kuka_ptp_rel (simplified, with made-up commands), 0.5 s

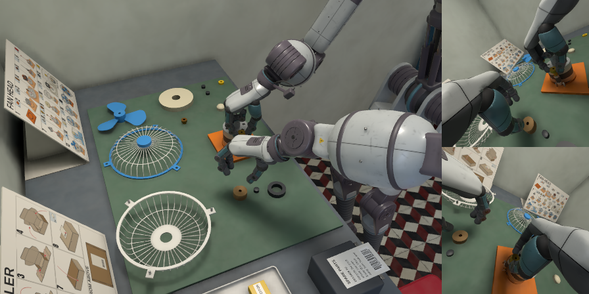R joints 26 18 -36 122 -9 -104 57, 557 -76 107, 0 1 -100, 92 -38 0, 7, tips 19 37 153, 24 76 154, 9 54 82. L joints 89 50 -109 110 35 -23 46, 632 73 103, 14 -16 -98, -65 73 -21, 44, tips 21 -26 153, 34 -90 154, 9 -90 154. Torso joints 549. Base. Camera 943 701 844, -28 -68 -68, -92 40 -2

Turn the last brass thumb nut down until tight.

R: PTP_REL {A1 1.55, A2 10.36, A3 0.64, A4 1.48, A5 22.75, A6 17.25, A7 -21.10}
R: GRIP(13.5)
R: SET_thumb({thumb_x -0.4, thumb_y -6.1, thumb_z -0.8})
R: SET_index({index_x -0.4, index_y 6.2, index_z 0.4})
L: PTP_REL {A1 0.03, A2 0.02, A3 -0.06, A4 -0.08, A5 0.08, A6 0.13, A7 -0.05}
L: GRIP(43.7)
